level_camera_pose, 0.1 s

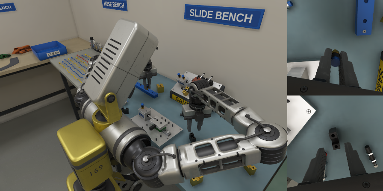R 190 572 578, 0 100 0, 100 0 10, 34. L -12 543 909, 0 100 1, 93 0 37, 14. Base. Camera 659, -3 55 83, 100 6 0
R548643395500600500600500510034 L497636477500600501593500537014 B500500500

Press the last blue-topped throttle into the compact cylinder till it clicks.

L496632462500600499598500521000
